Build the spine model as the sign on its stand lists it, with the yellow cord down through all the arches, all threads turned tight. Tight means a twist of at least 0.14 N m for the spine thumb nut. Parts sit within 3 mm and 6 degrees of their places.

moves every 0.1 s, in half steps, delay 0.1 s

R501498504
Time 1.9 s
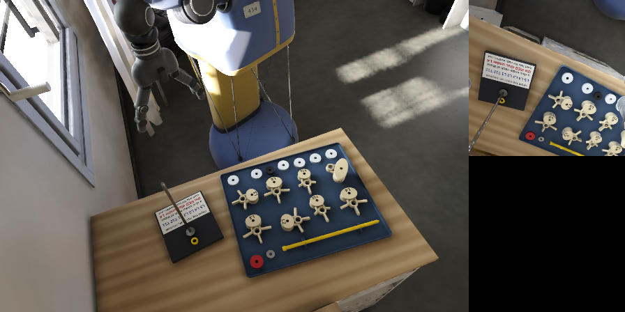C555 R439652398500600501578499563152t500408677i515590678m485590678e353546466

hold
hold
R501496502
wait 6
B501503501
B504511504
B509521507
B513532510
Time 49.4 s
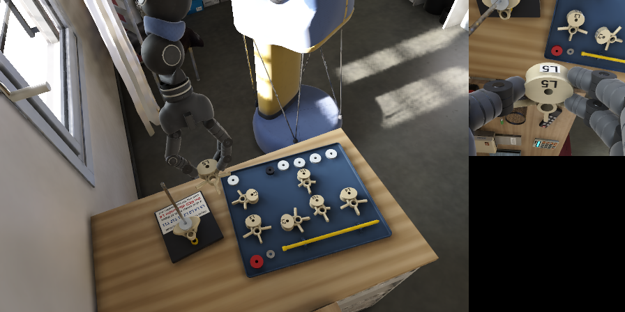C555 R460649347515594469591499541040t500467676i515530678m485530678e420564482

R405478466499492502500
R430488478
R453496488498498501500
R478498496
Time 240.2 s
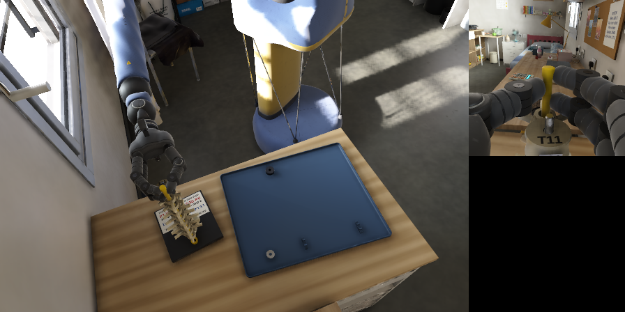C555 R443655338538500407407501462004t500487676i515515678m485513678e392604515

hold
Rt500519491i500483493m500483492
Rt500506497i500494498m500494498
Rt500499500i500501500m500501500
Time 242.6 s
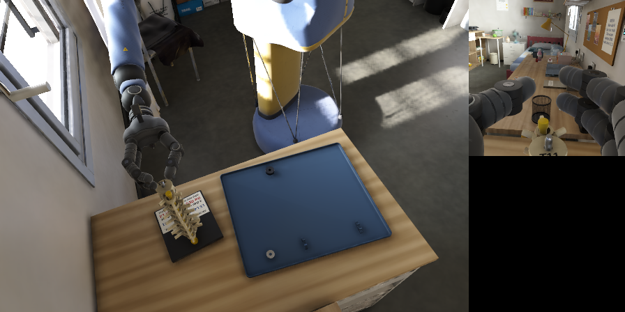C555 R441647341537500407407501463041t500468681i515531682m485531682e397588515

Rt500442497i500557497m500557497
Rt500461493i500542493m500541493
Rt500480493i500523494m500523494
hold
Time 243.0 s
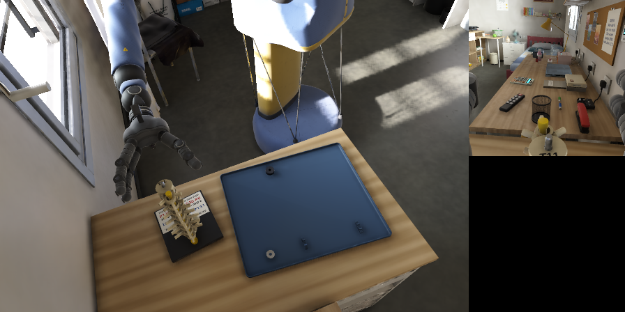C555 R441647341537500407407501463152t500411678i515588679m485587679e397588515

Rt500495498
R502496501t500504500i500497500m500496500
R502492501t500513500i500489500m500488500
R506486498501500502500t500513500i500489500m500488500
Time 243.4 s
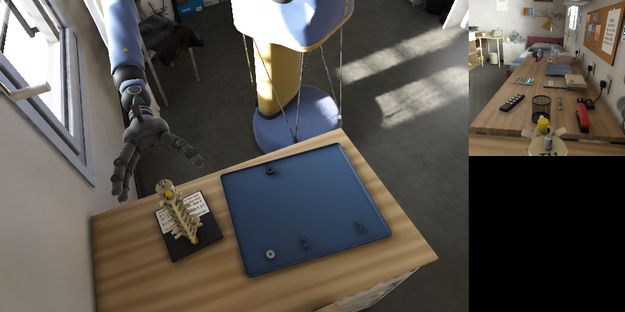C555 R441646342537500407407501463149t500413677i515585679m485584679e397588515

R516486489506498507500t500511499i500490499m500490499
R527490478511494511500t500507499i500490499m500489499
R540498466517492518500t500506500i500489500m500489500
R550504457523492523500t500506500i500488500m500488500
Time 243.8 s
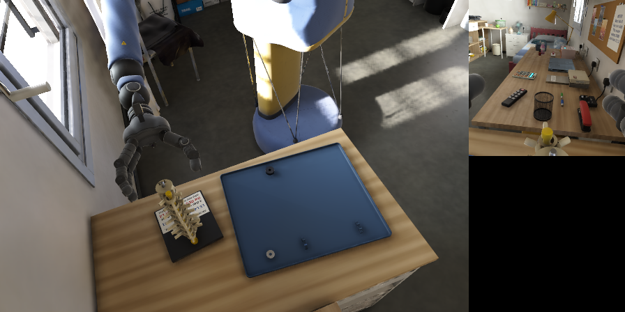C555 R446645337541510409409497459122t500426676i515571678m485569678e402579510

R556510455525492524500t500506500i500488500m500487500
R557514459525492524500t500507500i500488500m500488500
R554518462525494524500t500508500i500488500m500488500
R554522464527496522500t500509500i500488500m500488499e553454429
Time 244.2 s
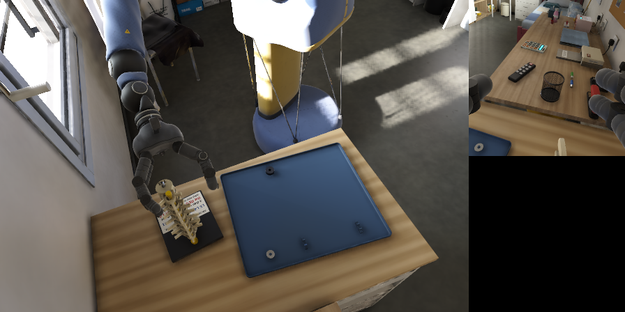C555 R458650328542535416413489452099t500434676i515556678m485555678e414563497

R555528466526496520500t500509500i500488496m500488494
R554532469526498520500t500509500i500488491m500488488
R553536473528500519500t500510500i500487484m500487484
R552538477528500517500t500509500i500488486m500489488
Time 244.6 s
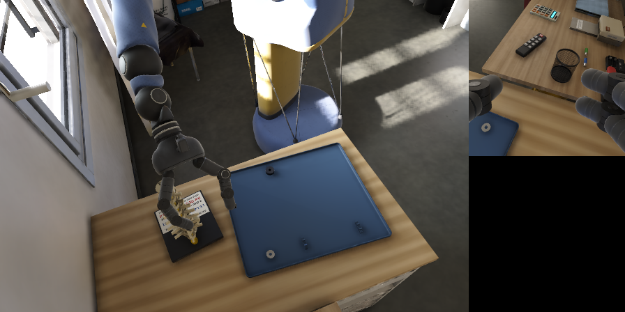C555 R469658320537557426416487448070t500445677i515539669m485537666e427554482

R549542480525502516500t500512493i500489491m500489494
R546548485525504514500t500512488i500490497m500490498
R542550486527504513500t500512484i500494499m500494499
R541550491526504511500t500512488i500495500m500495500
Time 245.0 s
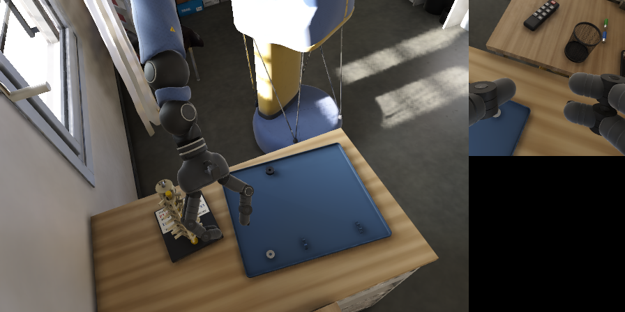C555 R479670316528574439416489447042t500461665i515527660m485525660e440550466

R540552493524506512500t500509494i500496500
R536556496524508510500t500507498
R534558501525508510500t500505500
R530558502525508510500t500505500
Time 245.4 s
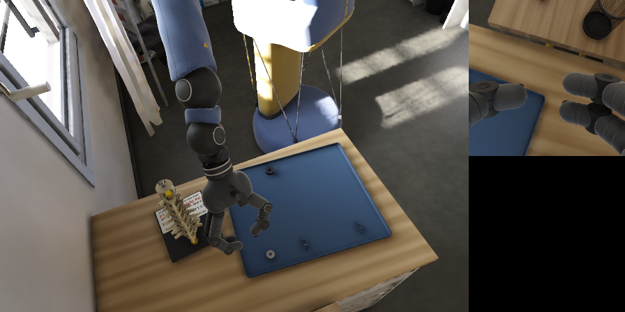C555 R487684315519586453414492450029t500471658i515523660m485523660e453550452

R528558505523510508500m500499500
R527560507523510508500t500505499i500497499m500497499e541534432
R524560510523512508500t500500499i500499500m500499500
R522562513524512506500t500501500m500501500
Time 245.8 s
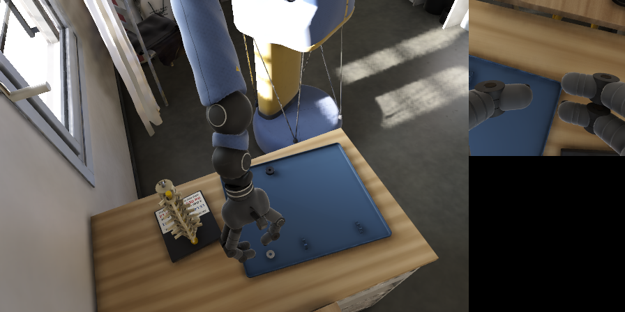C555 R492698317511594468410495456023t500476658i515521660m485521660e463555438

R521562515524512506500i500501500
R519560516523514508500m500501500
R517562518523516508500i500501500
R516560519524516506500
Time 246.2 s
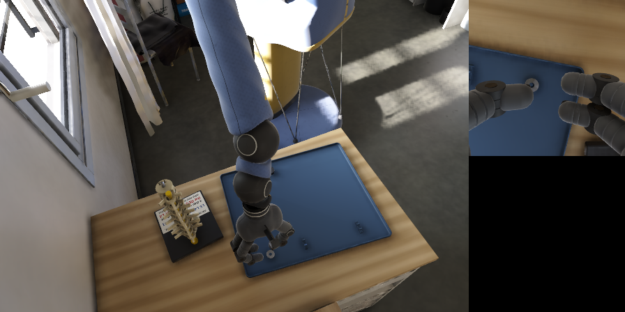C555 R496713320503599486406498465024t500476658i515522660m485523660e474563426

R511550518522514504500
R509538516516510504500
R506524513509506502500
R503512510506504500500
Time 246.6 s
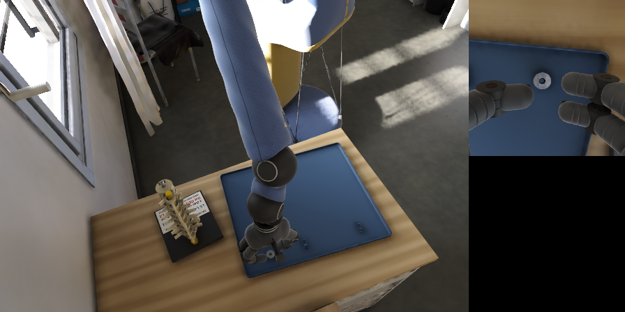C555 R498723323500600498404500473024t500476658i515522660m485523660e480569419

hold
hold
R501496502500500500500
hold
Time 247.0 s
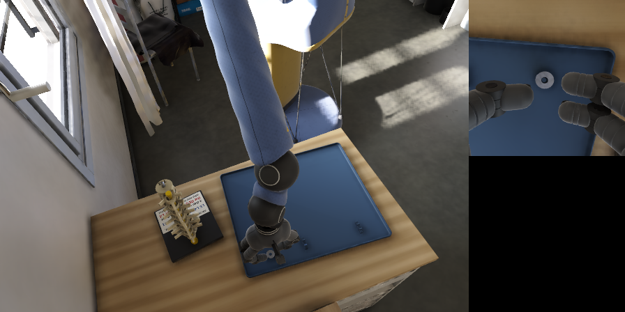C555 R498723324500600500403500474024t500476658i515522660m485523660e481570418

R499498504
R500510506
R502522508
R502536508
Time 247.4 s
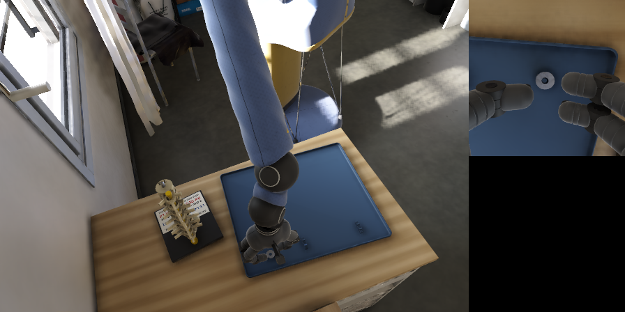C555 R498726324500600500403500474024t500476658i515522660m485523660e481572417

R502542506
R501536504
R501522504
R499508504
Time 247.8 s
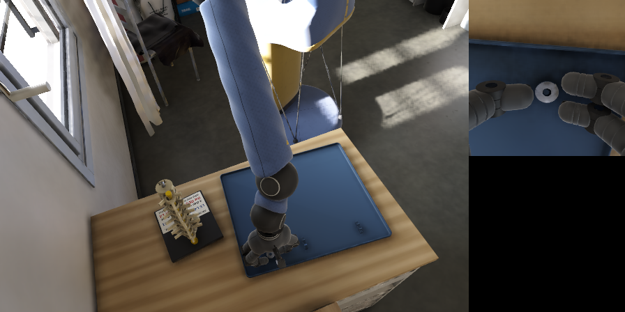C555 R499735325500600500403500474024t500476658i515522660m485523660e481577415

hold
hold
Rt500504500i500496500m500496500
Rt500505500i500495500m500495500
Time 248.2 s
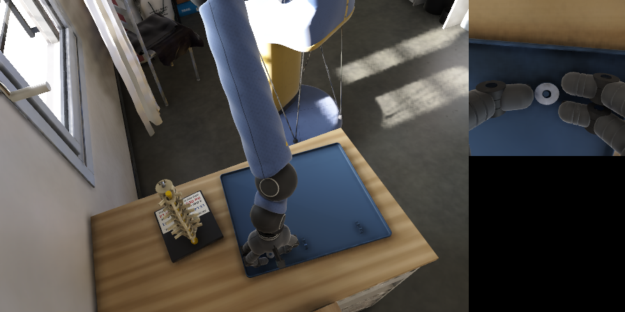C555 R498735325500600500403500474022t500477658i515522660m485522660e480577415

Rm500495500
Rt500503500i500495500m500495500
Rt500498500i500495500m500495500
Ri500495500m500495500
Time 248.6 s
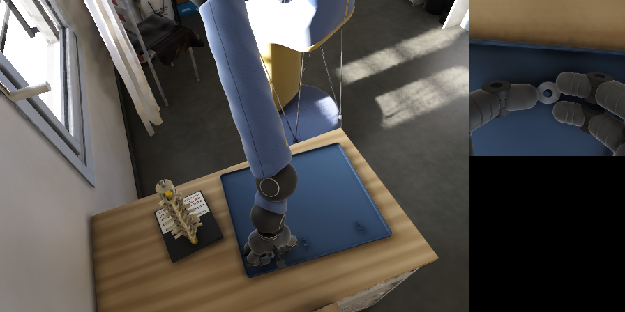C555 R499735325500600500403500474013t500480659i515516660m485515660e481577415

Ri500495500m500495500
Ri500501500m500495500
R501496502m500495500
Rt500502500i500499500m500500499
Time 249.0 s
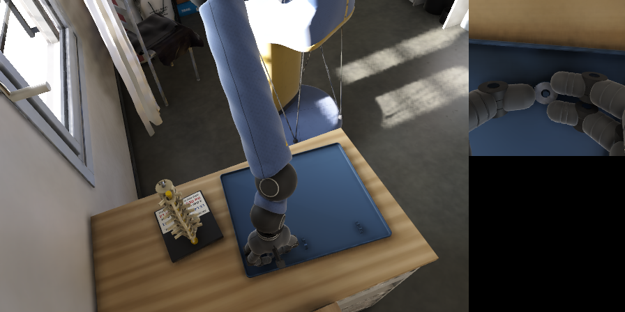C555 R498735325500600500403500474012t500478659i515514660m485510660e481577415

Rt500504499i500497499m500500499
hold
Rt500503499i500497499m500499500
Rt500503499
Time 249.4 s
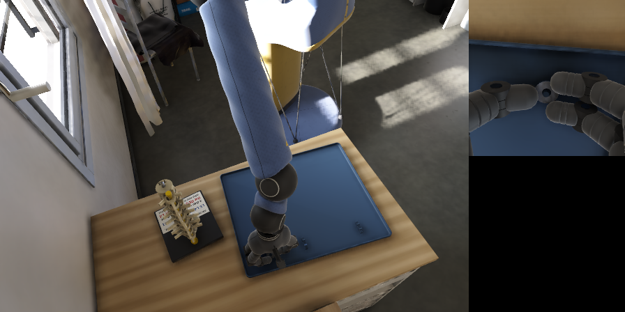C555 R498735325500600500403500474008t500481658i515512659m485510659e481577415

Rm500498500
Ri500498500m500497499
Rt500502500
R499494502
R499476502t500503499i500498499
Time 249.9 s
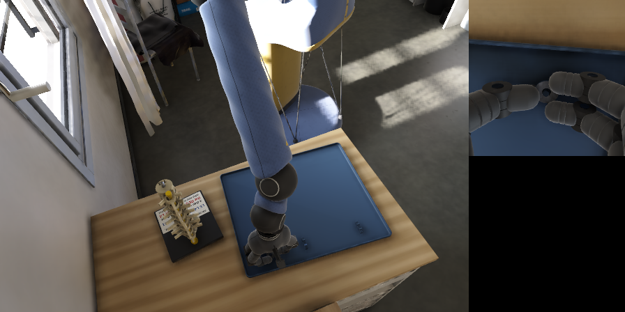C555 R498735325500600500403500474006t500482658i515511660m485509660e481577415

R499450504i500497499
R494414510500502500500
R483386515500504500500
R469374523500506500500e484440546
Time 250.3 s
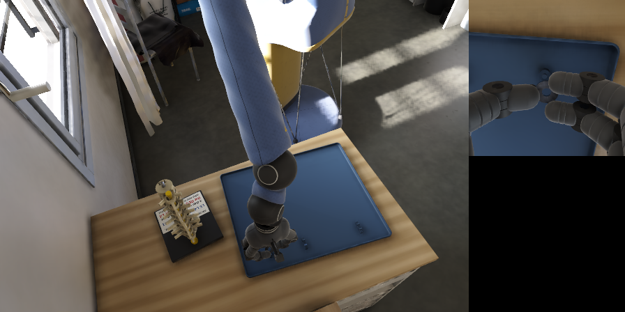C555 R497718326500600499403500475006t500482658i515511660m485509660e479566422

R459376532501508502500e480440553
R451378534501510502500
R452376536502510499500
R450376537502510499500
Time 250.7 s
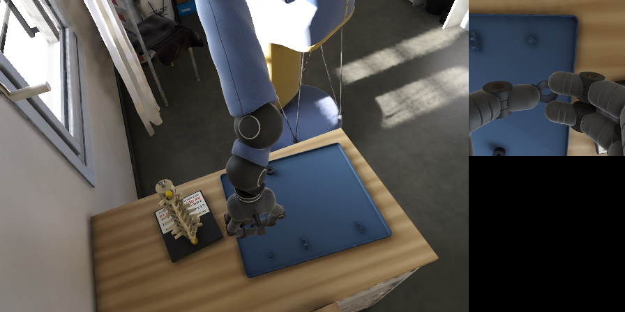C555 R487692333500600499402500482006t500482658i515511660m485509660e473550437

R450378537502510501500
R450378537502510501500
R450378537502510501500
R440382537502510501500
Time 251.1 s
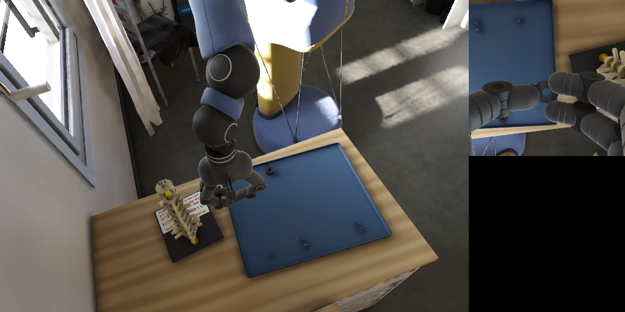C555 R476666341500600499401500489006t500482658i515511660m485509660e472536453

R427392535502512501500e481480543
R407420530502512499500e464498529
R387454525502512499500e473504516
R389486518502512501500e479514500
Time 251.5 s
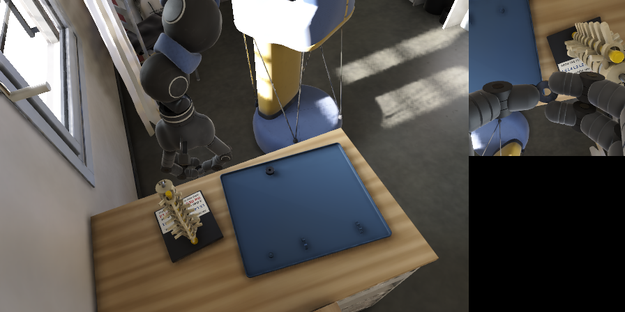C555 R456649347501600499400501498006t500482658i515511660m485509660e466532463

R403508510501510502500
R429516507501506502500
R454514507501504502500
R478506504
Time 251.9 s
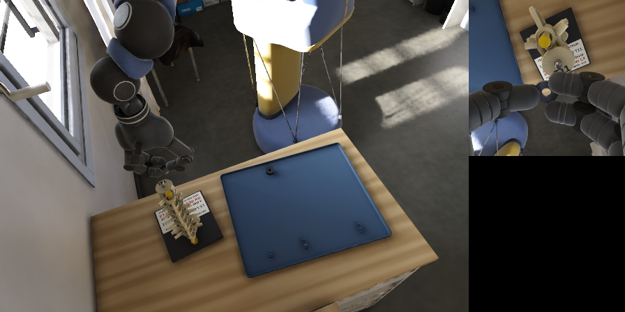C555 R440652348501600500400501504006t500482658i515511660m485509660e461535463

hold
hold
hold
hold
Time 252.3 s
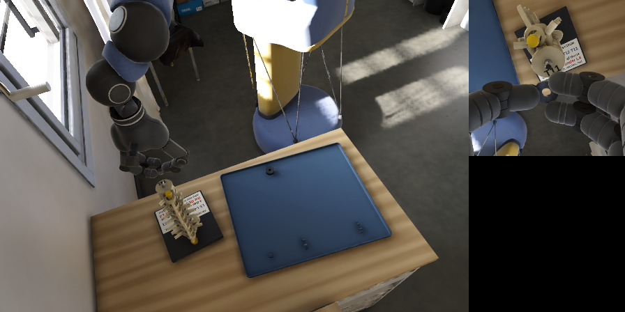C555 R439652349500600500400500504006t500482658i515511660m485509660e461535463

hold
R497496505
hold
R497496505
hold
